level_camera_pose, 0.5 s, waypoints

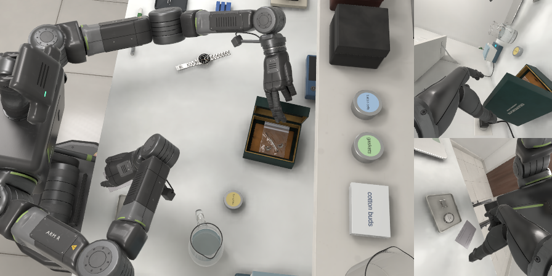R -212 1270 422, -14 94 31, -91 0 -41, 71, tips 15 -12 123, 15 104 124, 6 43 74, -10 41 66, -21 39 59. L 223 1172 598, 45 81 -37, 26 27 93, 96, tips 15 11 123, 24 -103 125, 6 -106 125, -10 -41 63, -22 -40 58. Camera 2124, 1 92 39, 100 -1 0
R447818355486594531409500459071t500500500i500500500m500500500r500500500l500500500 L556793399545581463526527593096t500500500i500500500m500500500r500500500l500500500

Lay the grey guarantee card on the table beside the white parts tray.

Ri500501500l501500500 L549781400545581464526527593096t500501500i500497499m500499500r500500503l501501501
